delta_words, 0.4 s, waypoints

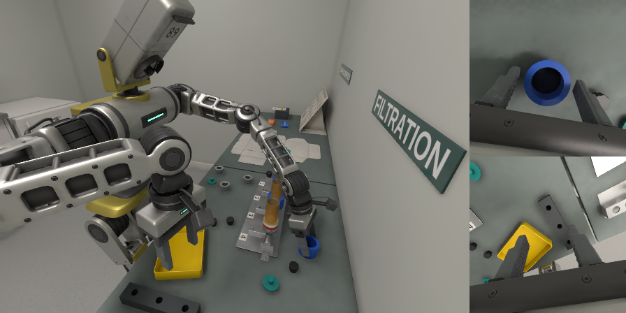R -98 350 287, 0 100 0, -54 0 -84, 55. L 239 554 484, 29 94 -18, -54 1 -84, 75. Base. Camera 594, 1 46 89, 100 -1 0

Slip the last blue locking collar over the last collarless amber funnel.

R right 0 tipaway 0 L down 1 tipaway 0 close 23 B500500500
